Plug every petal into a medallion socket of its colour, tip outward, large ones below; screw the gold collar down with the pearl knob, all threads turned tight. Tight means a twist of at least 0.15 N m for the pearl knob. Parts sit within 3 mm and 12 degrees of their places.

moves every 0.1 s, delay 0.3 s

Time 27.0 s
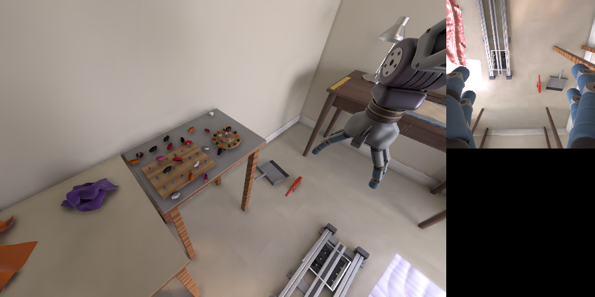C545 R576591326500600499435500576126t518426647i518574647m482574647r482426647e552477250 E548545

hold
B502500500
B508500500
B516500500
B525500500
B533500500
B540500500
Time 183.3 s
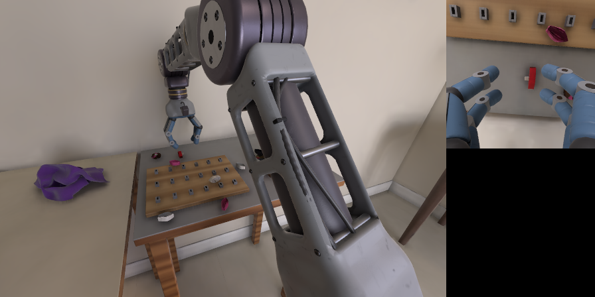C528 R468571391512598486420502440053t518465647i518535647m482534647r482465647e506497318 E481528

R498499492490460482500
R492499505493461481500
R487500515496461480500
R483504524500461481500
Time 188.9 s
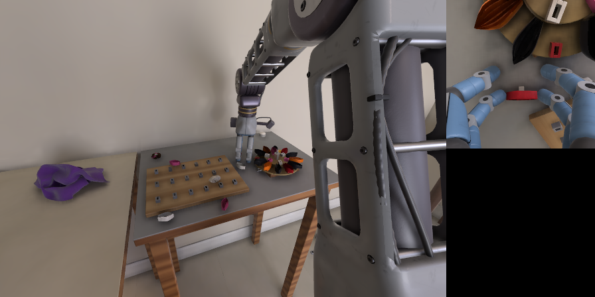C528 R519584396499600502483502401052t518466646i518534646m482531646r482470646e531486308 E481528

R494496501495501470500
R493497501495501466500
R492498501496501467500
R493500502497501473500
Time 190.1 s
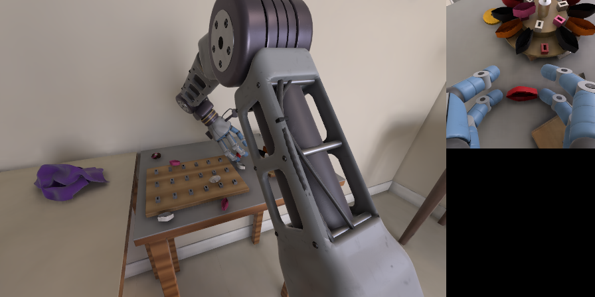C528 R516581396567573490483503401051t518466646i518534646m482534646r482466646e509499323 E481528

R502501499501499500500t500505500i500495500r500505500
R502500500501499500500t500504500i500495500m500495500r500504500
R501501500
Rt500502499i500496499m500496499r500505499
Rm500496499
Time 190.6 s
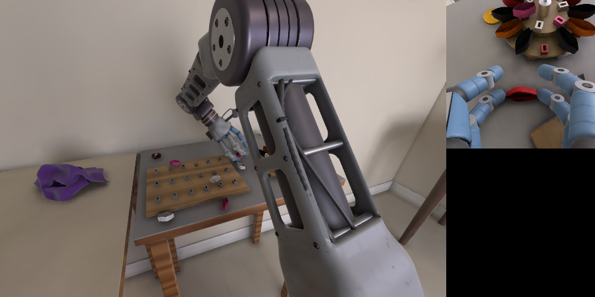C528 R517581396568573492485503401041t518472647i518529646m482530646r482471647e510498322 E481528

R500500500
R501498500501500504500
R502497500501500509500
R504496500502500516500
R504498500502500522500
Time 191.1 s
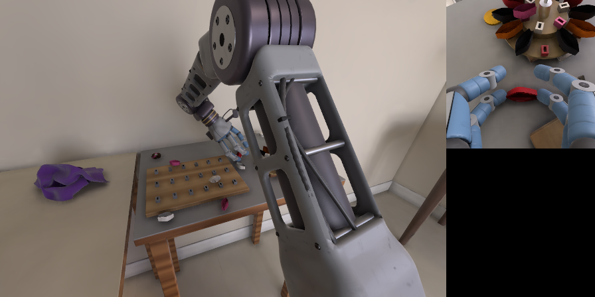C528 R517581396567573492485503401034t518474646i518524646m482529646r482472646e510497321 E481528

R506499499502500524500
R505501500503500525500
R505501500503500525500
R505502500503500524500
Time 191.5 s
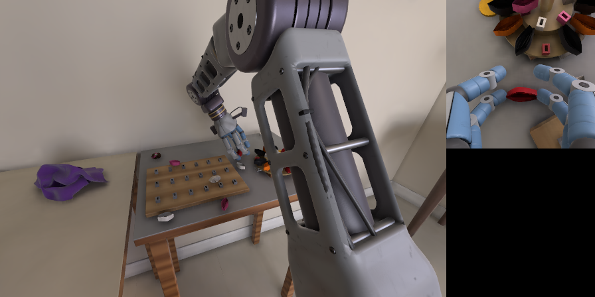C528 R518580396546588494484502401034t518474646i518524646m482529646r482472646e519491315 E481528

R504503500502500521500
R503504500502500518500
R502505500501500511500
R501503500
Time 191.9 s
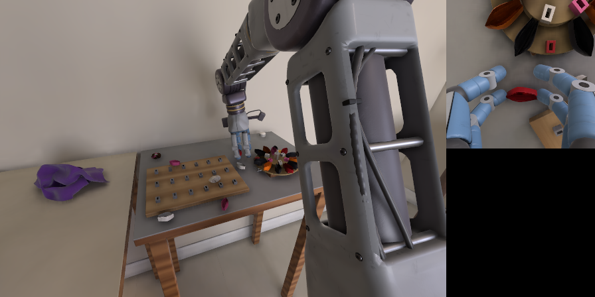C528 R519582396509600499483501401034t518474646i518524646m482529646r482472646e528487309 E481528

R500503500500500501500
hold
hold
hold
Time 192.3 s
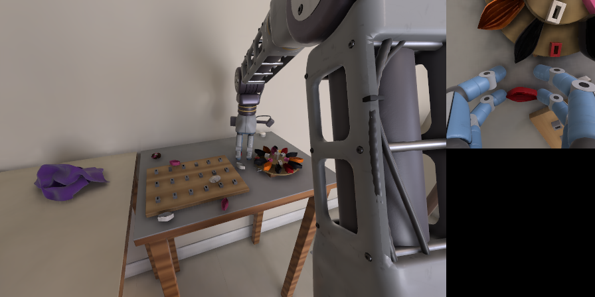C528 R519583396499600500483500401034t518474646i518524646m482529646r482472646e531486309 E481528

Ri500501500m500497499r500503499
Rt500496501i500505501m500501500r500499500
Rt500492501i500509501m500504500r500494500
Rt500491501i500509501m500505501r500493501
Rm500505500r500494500
R500498500m500503500
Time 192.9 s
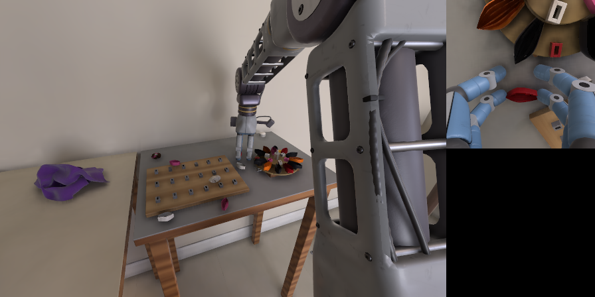C528 R519583396499600500483500401038t518472646i518527646m482530646r482472646e531486309 E481528

R500489500i500502500
R499479500500502500500
R498477502500512500500
R497481505500524500500
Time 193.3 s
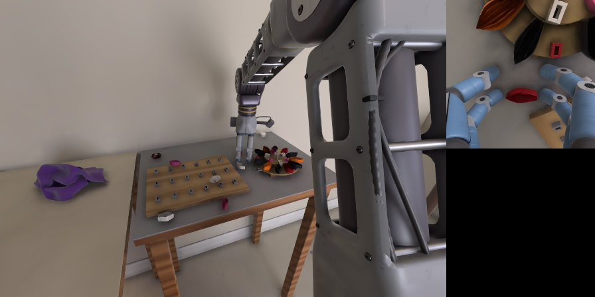C528 R519582396499600500483500401053t518465647i518534647m482535646r482465646e531486308 E481528

R496489507500538500500
R495496509500548500500
R496500509500553501500
R497501508500554501500
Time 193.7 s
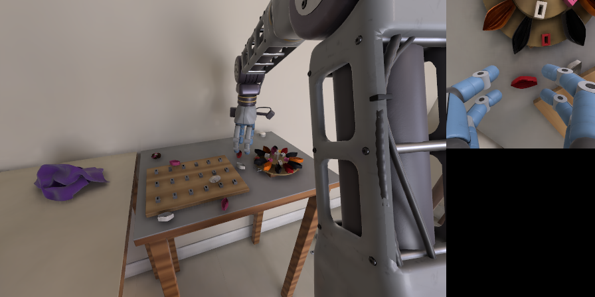C528 R518574398500600501452500413054t518465647i518535647m482535646r482465646e530486307 E481528

R497500506500554501500
R497501505499552500500
R499502503499541500500
R499504502500528500500
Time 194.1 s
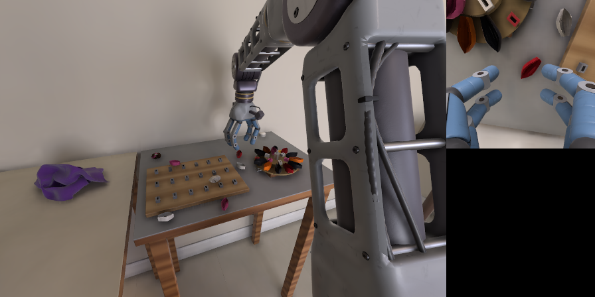C528 R516574401500600501404500473054t518465647i518535647m482535646r482465646e530487310 E481528

R500502501501514500500
hold
hold
hold
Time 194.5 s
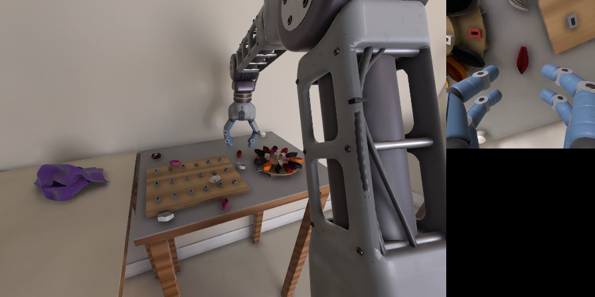C528 R516575402501600500401501516054t518465647i518535647m482535646r482465646e529488312 E481528

R500502500500500501500t500504500i500496500m500497500r500503500
R500504500500501501500t500507500i500493500m500493500r500507500
R500506500t500510500i500490500m500490500r500510500
R500508500500501500500t500505500i500494500m500489500r500511500
R500511500t500505500i500495500m500496500r500505500
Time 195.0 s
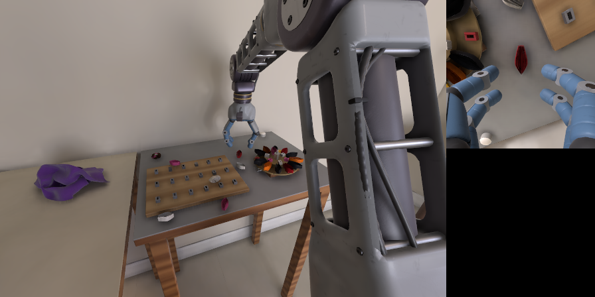C528 R516576402500600500402500518048t518468647i518532647m482533646r482467646e529488312 E481528

R500513500500501500500t500504500i500495500m500496500r500504500
R500512499t500505499i500494499m500497499r500503499
R500508500t500501500i500499500m500499500r500501500
R500504500t500502500i500498500m500498500r500502500
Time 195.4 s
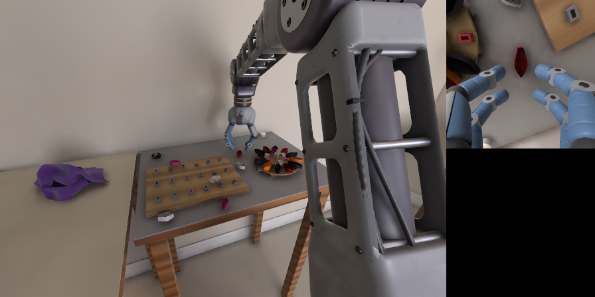C528 R516580402500600500402500519033t518476647i518525647m482524646r482476646e529489313 E481528

Rt500503499i500496499m500496499r500504499
Rt500501500i500499500m500500501r500500501
Rt500499500i500501500
Rt500500501i500500501m500501501r500500501
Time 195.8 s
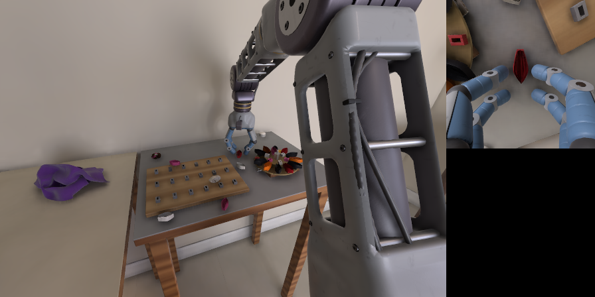C528 R516582402500600500402500519027t518478647i518522646m482522646r482478646e529489314 E481528

Rt500504500i500496500m500496500r500504500
Rm500495500r500506500
Rt500505500i500495500m500495500r500505500
Rt500504500i500496500m500495500r500505500
Rt500504500i500496500m500495500r500505500
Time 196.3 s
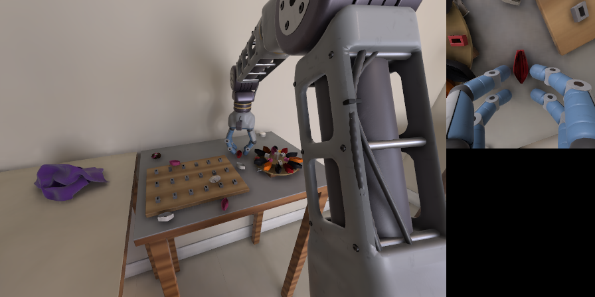C528 R516582402500600500402500519019t518483646i518517646m482518647r482482647e529489314 E481528

R500499500t500499500i500501500m500495500r500505500
R500490500500499500500m500495500r500505500
R501481499500497500500t500506498i500491497m500493497r500507497
R502476496500486500500t500517493i500477490m500481490r500519490
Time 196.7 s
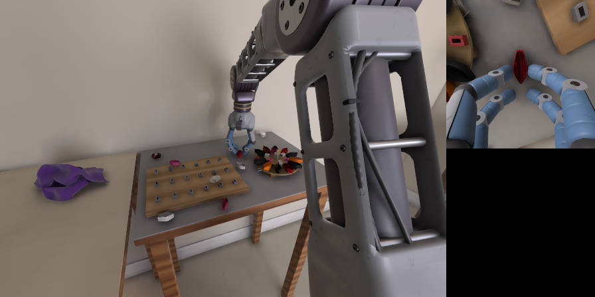C528 R516582402500600500402500519017t518484647i518517647m482514647r482487647e529489313 E481528

R504477493500473499500t500524488i500466482m500472482r500528482
R506485488500461499500t500525487i500465480m500474483r500526483
R507495485499452500500
R508499483499448500500m500475485r500525485
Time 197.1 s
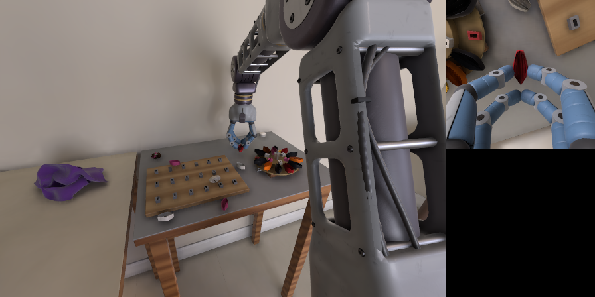C528 R517573400500600500400500498013t518486646i518515646m482506643r482495643e530487310 E481528

R509500481500448500500
R510499480500449500500
R510500480499451500500
R508502484499460500500
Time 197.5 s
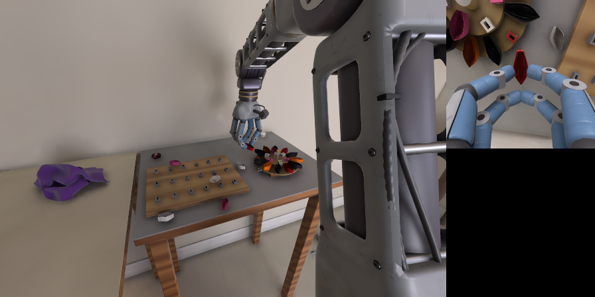C528 R521572392499600500433499425012t518486646i518515646m482505643r482495643e532484303 E481528

R506504489500473499500
R503507495500486499500
R501508498500495500500
hold
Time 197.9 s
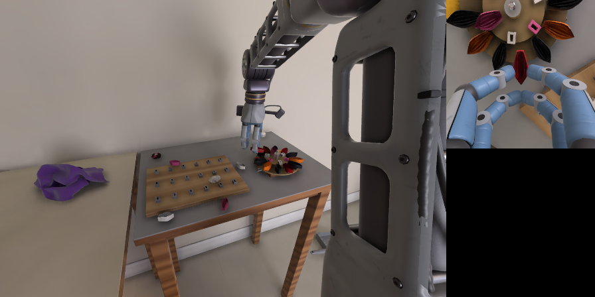C528 R524573386500600499476499403012t518486646i518515646m482505643r482495643e533481297 E481528

hold
hold
hold
R500502501500499500500
